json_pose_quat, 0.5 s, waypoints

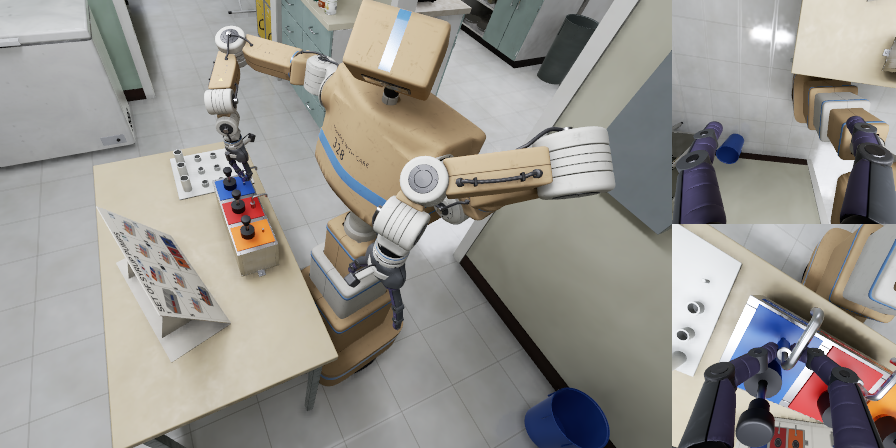R 269 -370 177, -10 2 -100, -29 95 4, 9, tips 0 -13 145, 0 13 146. L 287 332 443, 0 0 -100, 0 -100 0, 126, tips 0 74 146, 0 -74 147. Base. Camera 601 535 1093, -42 -47 -78, -82 57 10
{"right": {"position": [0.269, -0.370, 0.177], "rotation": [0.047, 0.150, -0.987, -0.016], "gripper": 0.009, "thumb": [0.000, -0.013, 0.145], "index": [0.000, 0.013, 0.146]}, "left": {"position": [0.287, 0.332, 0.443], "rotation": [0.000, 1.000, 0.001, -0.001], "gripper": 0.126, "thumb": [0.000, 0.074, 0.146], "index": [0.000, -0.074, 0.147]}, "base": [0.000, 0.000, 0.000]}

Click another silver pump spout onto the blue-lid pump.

{"right": {"position": [0.270, -0.370, 0.165], "rotation": [0.041, 0.137, -0.990, -0.017], "gripper": 0.000, "thumb": [0.000, 0.004, 0.138], "index": [0.000, -0.011, 0.134]}, "left": {"position": [0.287, 0.333, 0.443], "thumb": [0.000, 0.075, 0.146]}}
